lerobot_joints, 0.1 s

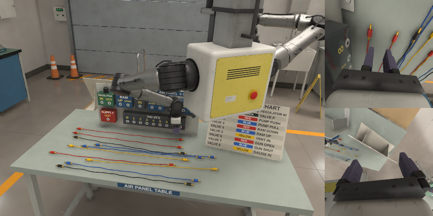R joints 8 114 8 127 119 -88 37, 326 -402 525, 0 0 -100, 0 -100 0, 94. L joints 71 20 -117 110 61 -63 -21, 339 31 85, -5 -7 -100, -86 51 0, 26. Torso joints 523. Base. Camera -764 652 828, 82 -39 -43, -42 -91 3
{"right_j1.pos": 8.1, "right_j2.pos": 114.4, "right_j3.pos": 8.4, "right_j4.pos": 126.8, "right_j5.pos": 119.3, "right_j6.pos": -88.5, "right_j7.pos": 36.6, "right_grip.pos": 100, "left_j1.pos": 70.9, "left_j2.pos": 19.9, "left_j3.pos": -117.0, "left_j4.pos": 110.2, "left_j5.pos": 61.3, "left_j6.pos": -62.8, "left_j7.pos": -20.6, "left_grip.pos": 28, "t1.pos": 522.7, "forward.pos": 0.0, "left.pos": 0.0, "turn_left.pos": 0.0}

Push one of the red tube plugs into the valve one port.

{"right_j1.pos": 8.1, "right_j2.pos": 114.3, "right_j3.pos": 8.4, "right_j4.pos": 126.9, "right_j5.pos": 119.3, "right_j6.pos": -88.4, "right_j7.pos": 36.6, "right_grip.pos": 100, "left_j1.pos": 70.1, "left_j2.pos": 17.9, "left_j3.pos": -117.9, "left_j4.pos": 107.9, "left_j5.pos": 60.6, "left_j6.pos": -62.2, "left_j7.pos": -23.4, "left_grip.pos": 28, "t1.pos": 522.8, "forward.pos": 0.0, "left.pos": -0.1, "turn_left.pos": 0.0}
